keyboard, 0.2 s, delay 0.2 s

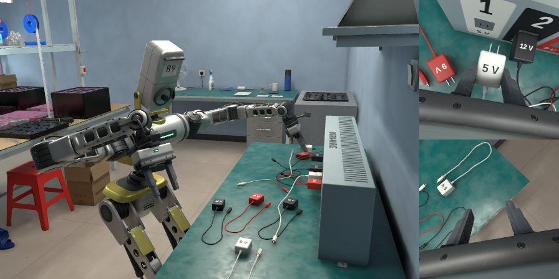R -132 400 932, 36 84 -41, -76 0 -65, 54. L 443 512 1661, 47 87 -15, -30 0 -95, 39. Base. Camera 605, -1 27 96, 100 3 0

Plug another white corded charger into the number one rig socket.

L> d8 f6 w1 x10
